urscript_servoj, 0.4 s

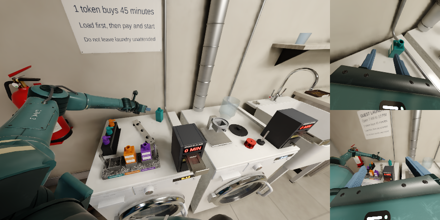R joints 11 55 63 143 -55 75 4, 250 -241 536, 59 80 -7, 81 -59 6, 110. L joints 94 58 -126 74 -126 9 53, 654 443 154, 81 -4 -59, -6 -100 -1, 50. Torso joints 501. Base. Head 25 34. Camera 109 37 595, 75 35 -56, 42 -91 0
servoj([0.1977, 0.9560, 1.0914, 2.4915, -0.9525, 1.3019, 0.0651]) # right
rq_move(0) # right
servoj([1.6462, 1.0207, -2.2022, 1.2930, -2.2040, 0.1616, 0.9241]) # left
rq_move(139) # left
set_torso([0.501])
set_base([0.000, 0.000, 0.0000])
set_head([0.4347, 0.6001])

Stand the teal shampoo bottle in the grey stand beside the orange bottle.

servoj([0.2011, 0.9661, 1.0881, 2.4842, -0.9512, 1.2978, 0.0665]) # right
servoj([1.6121, 0.9438, -2.1458, 1.2516, -2.2662, 0.2275, 1.0186]) # left
set_torso([0.498])
set_head([0.4324, 0.5998])
